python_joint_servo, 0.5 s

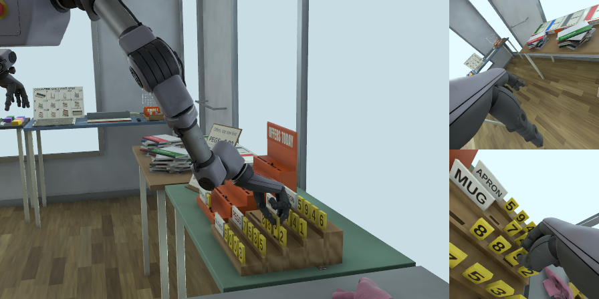R joints -46 42 70 -38 -34 121, 101 -689 109, -9 -27 -96, 50 -84 19, 2, tips 15 39 124, 21 55 125, 5 55 125, -11 40 65, -27 37 59. L joints 24 24 90 24 -77 0, 593 425 346, 0 0 -100, -100 0 0, 96, tips 15 12 123, 26 -105 124, 5 -106 125, -16 -106 122, -40 -102 103. Torso joints 715. Base. Camera -1168 -868 547, 95 24 -19, 24 -97 -2
right.servo_j([-0.802, 0.736, 1.221, -0.658, -0.589, 2.115])
right.gripper.move(0.002)
right.move_thumb(0.015, 0.039, 0.124)
right.move_index(0.021, 0.055, 0.125)
right.move_middle(0.005, 0.055, 0.125)
right.move_ring(-0.011, 0.040, 0.065)
right.move_little(-0.027, 0.037, 0.059)
left.servo_j([0.415, 0.423, 1.568, 0.424, -1.337, -0.001])
left.gripper.move(0.096)
left.move_thumb(0.015, 0.012, 0.123)
left.move_index(0.026, -0.105, 0.124)
left.move_middle(0.005, -0.106, 0.125)
left.move_ring(-0.016, -0.106, 0.122)
left.move_little(-0.040, -0.102, 0.103)
torso.move(0.715)
base.move(0.000, 0.000, 0.000)

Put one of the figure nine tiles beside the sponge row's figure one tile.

right.servo_j([-1.001, 0.887, 1.559, -0.527, -0.836, 2.156])
right.gripper.move(0.000)
right.move_thumb(0.021, 0.079, 0.100)
right.move_index(0.019, 0.034, 0.114)
right.move_middle(0.005, 0.037, 0.114)
right.move_ring(-0.011, 0.040, 0.060)
right.move_little(-0.027, 0.037, 0.055)
left.servo_j([0.415, 0.425, 1.568, 0.424, -1.337, -0.002])
